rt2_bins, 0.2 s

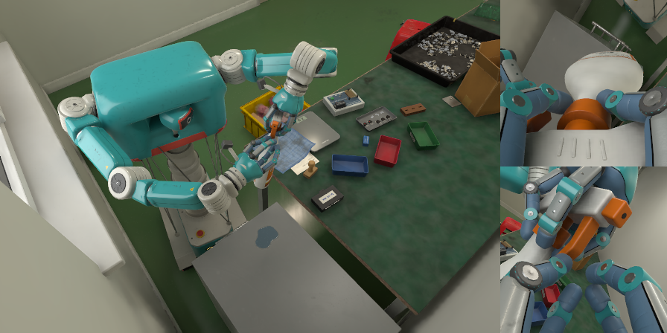R 482 217 1102, -32 94 13, 93 34 -15, 19, tips 0 -21 127, 12 0 124, 0 11 123, -11 0 123. L 432 253 1100, 6 -44 -90, -100 -2 -6, 22, tips 0 23 121, 20 0 120, 0 -12 121, -18 0 122. Camera 1002 -49 1756, -58 22 -79, 41 91 -5

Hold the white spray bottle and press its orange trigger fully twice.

0 119 135 128 128 128 128 222 128 132 127 128 128 128 128 128 128 128 128 128 128 128 128 128 128 128 242 128 128 128 128 128 128 128 128 128 128 128 128
